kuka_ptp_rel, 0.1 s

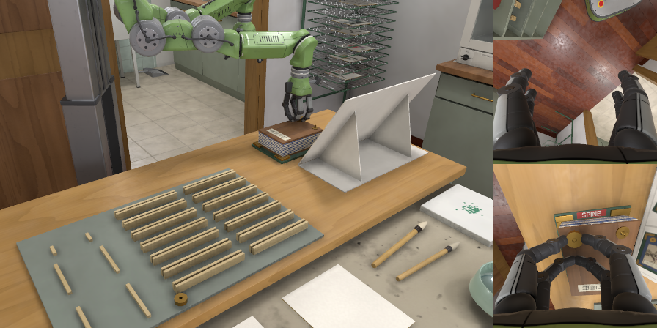R joints -10 18 61 11 35 -108 105, 600 -102 80, 0 0 -100, 49 -87 0, 17, tips 17 -17 145, 18 16 145, -18 5 141, -18 -5 141. L joints 24 -25 88 50 60 -148 17, 438 355 168, 0 -1 -100, -94 33 0, 126, tips 19 74 147, 18 -74 147, -18 -74 147, -18 74 147. Torso joints 799. Base. Camera 352 -1447 651, 5 87 -49, 100 -5 2

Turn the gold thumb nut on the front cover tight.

R: GRIP(2.7)
